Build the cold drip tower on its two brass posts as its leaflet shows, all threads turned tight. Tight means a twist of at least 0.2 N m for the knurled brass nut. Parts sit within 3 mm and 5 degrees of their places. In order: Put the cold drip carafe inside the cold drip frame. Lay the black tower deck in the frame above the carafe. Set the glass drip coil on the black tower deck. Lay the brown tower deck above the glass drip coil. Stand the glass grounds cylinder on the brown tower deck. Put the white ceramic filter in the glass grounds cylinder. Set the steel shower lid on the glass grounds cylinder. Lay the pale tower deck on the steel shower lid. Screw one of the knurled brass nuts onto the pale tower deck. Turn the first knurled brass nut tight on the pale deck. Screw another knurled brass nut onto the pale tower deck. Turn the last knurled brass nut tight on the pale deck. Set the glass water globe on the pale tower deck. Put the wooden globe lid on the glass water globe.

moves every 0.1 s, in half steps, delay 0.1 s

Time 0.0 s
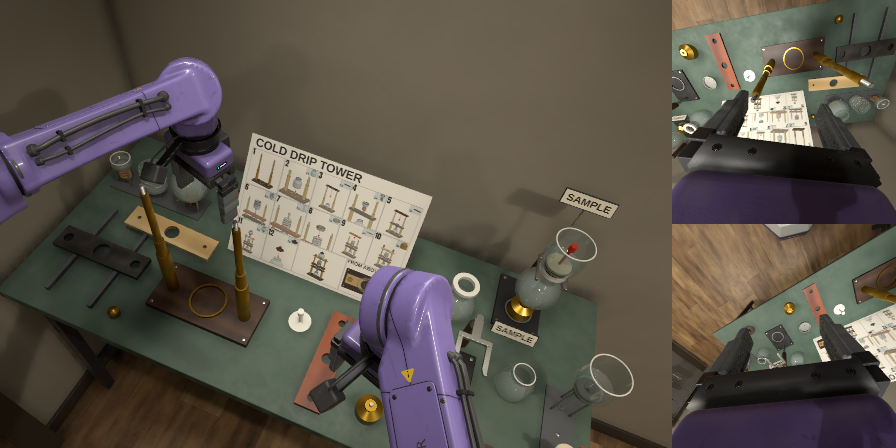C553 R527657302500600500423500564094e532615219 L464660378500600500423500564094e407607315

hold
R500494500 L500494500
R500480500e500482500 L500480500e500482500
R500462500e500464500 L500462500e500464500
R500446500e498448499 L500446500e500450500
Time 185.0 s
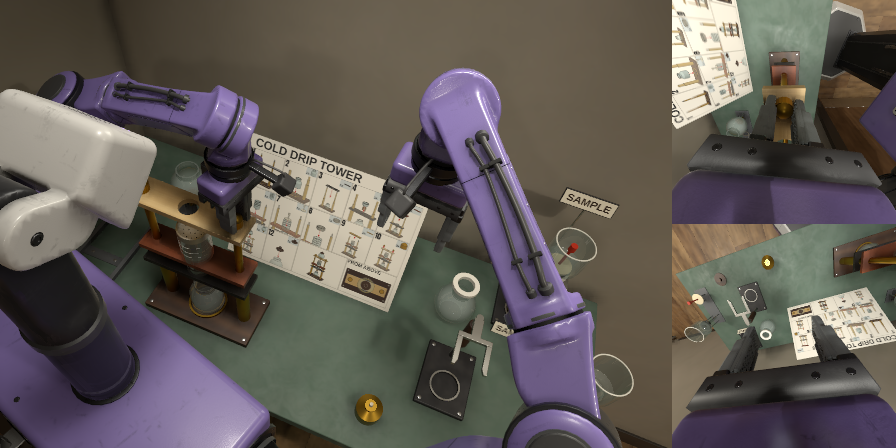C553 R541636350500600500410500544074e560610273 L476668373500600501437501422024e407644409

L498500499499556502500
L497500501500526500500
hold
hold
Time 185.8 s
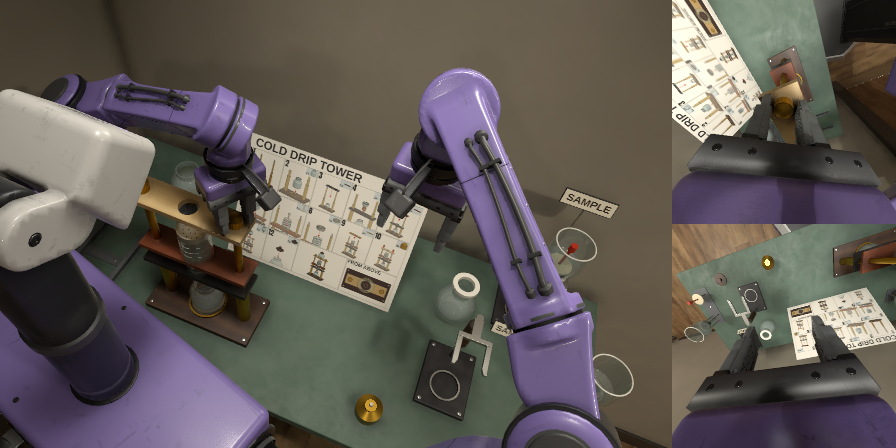C553 R540636350500600500410500544074e560610273 L476668373500600500420500440035e407645409

L500500500500384500500
L500500500500372500500e477452489
L500498500500368500500
L500498500500368500500
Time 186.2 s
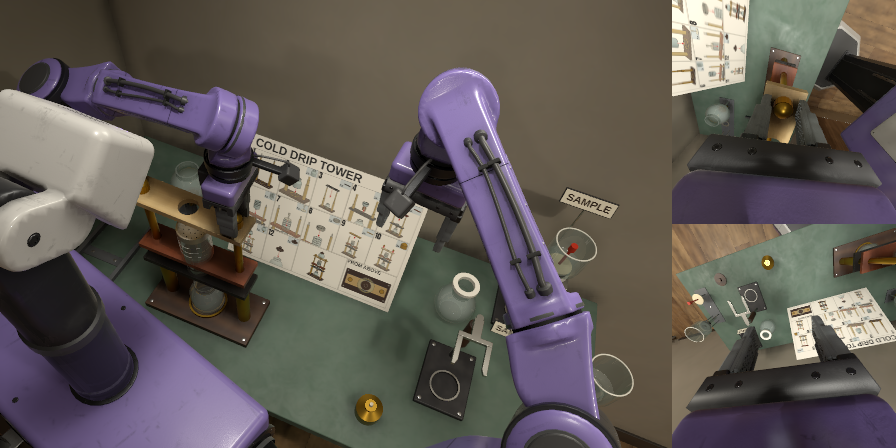C553 R540636350500600500410500544074e560610274 L475668372499600500479500402035e403637407

L500498500501368498500e478452482
L500500500501368498500
L500500500501368498500
L500498500500368500500e483454478
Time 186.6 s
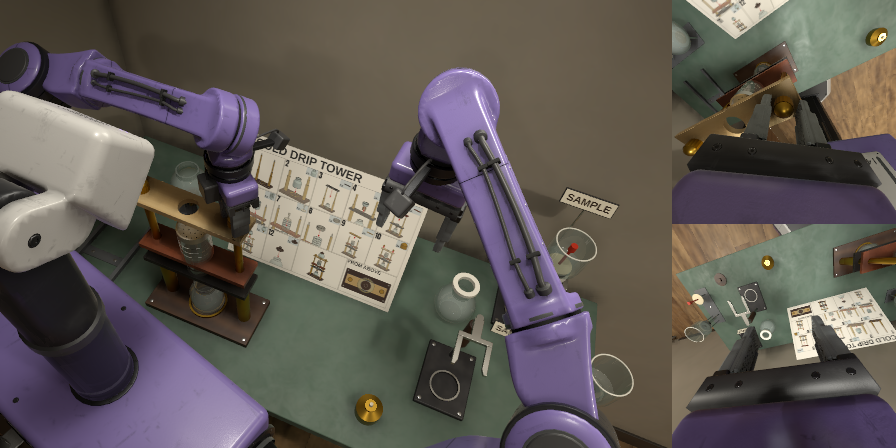C553 R540636350500600500410500544074e560610274 L475668372500600500559501419035e400628404

L500498500500368500500
L500500500500368500500
L500500500501368498500e486456473
L498500499501368498500
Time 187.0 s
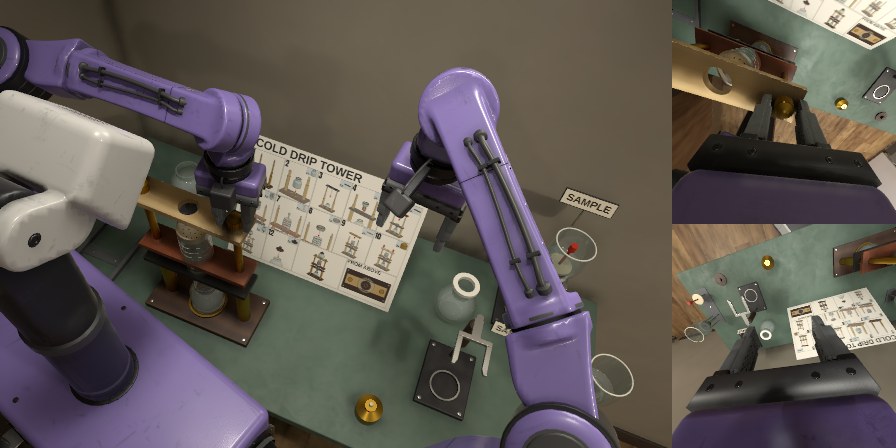C553 R540636350500600500410500544074e560610274 L475668373500600500599501489035e397620400

L498498499500368500500
L500498500500366500500e491454464
L500498500500366500500
L501500498500368500500
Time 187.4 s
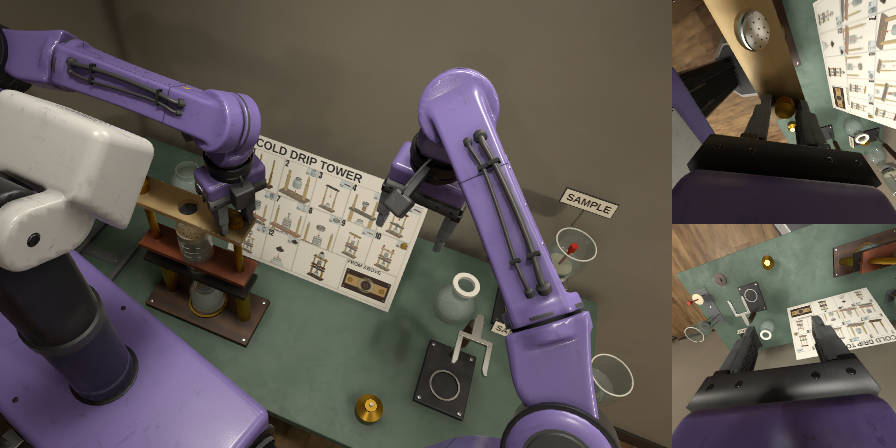C553 R540636350500600500410500544074e560610274 L475668373500600500574500567035e394611394

L500500500500368500500e493454457
L500500500500368500500
L500498500500370500500e497464461
L500498500501386498500e498478476
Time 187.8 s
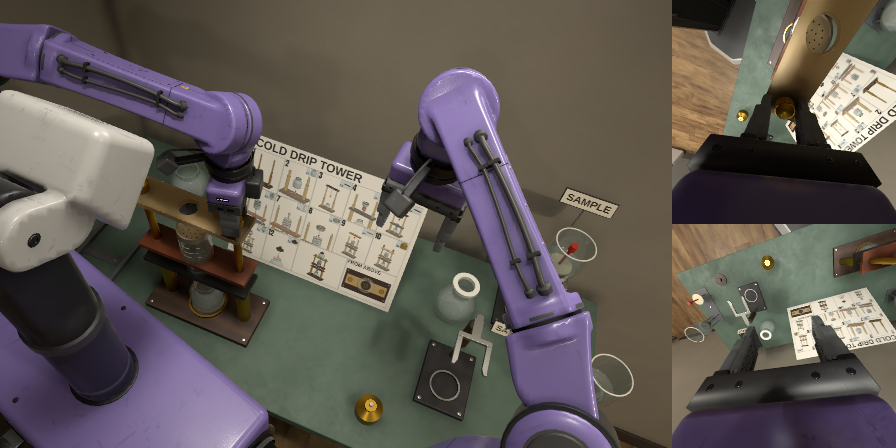C553 R540636350500600500410500544074e560610274 L475668372500600500501500600035e393603386

L500500500500414500478e498498499
L500500500500472500500
L499500497498532499500e502526529
L501500498500586500500
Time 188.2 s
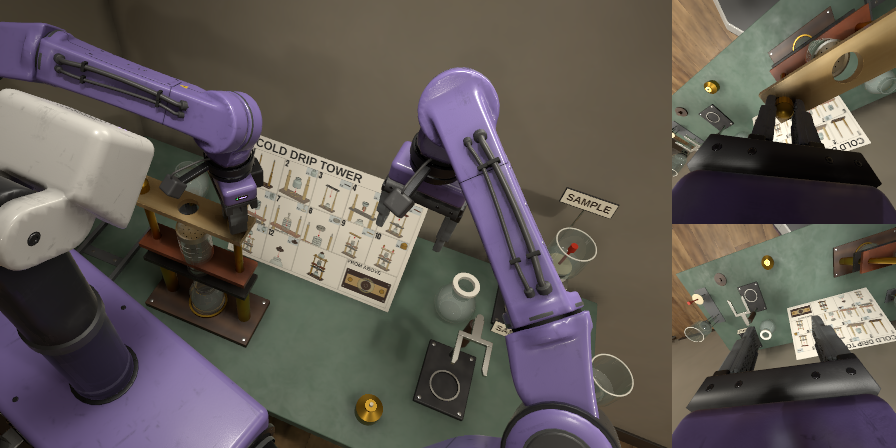C553 R540636350500600500410500544074e560610273 L475668373500600500459499591025e393601384

L501500498500616500500e505548547
L499500497500630500500
L499500497500634500500
L499500497500636500500e510550543
